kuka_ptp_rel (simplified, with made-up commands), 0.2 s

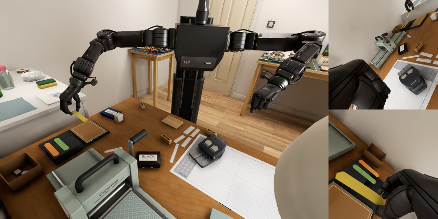R joints 104 102 -119 102 54 -51 55, 405 -591 127, 0 0 -100, 77 -63 0, 19, tips 12 24 105, 20 55 106, 6 56 105, -8 34 54, -18 33 49. L joints 106 67 -117 118 103 -29 -18, 476 167 203, 10 -16 -98, -51 84 -19, 0, tips 18 -37 67, 15 -39 104, 5 -37 63, -9 -34 55, -19 -32 50. Torso joints 689. Base. Camera 999 -198 520, -85 2 -53, 0 100 4

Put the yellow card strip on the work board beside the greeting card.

R: PTP_REL {A1 -1.27, A2 -4.88, A3 -3.09, A4 -5.93, A5 0.68, A6 4.53, A7 2.17}
R: GRIP(4.1)
L: PTP_REL {A1 -0.06, A2 -0.12, A3 0.03, A4 -0.14, A5 0.09, A6 0.00, A7 -0.06}
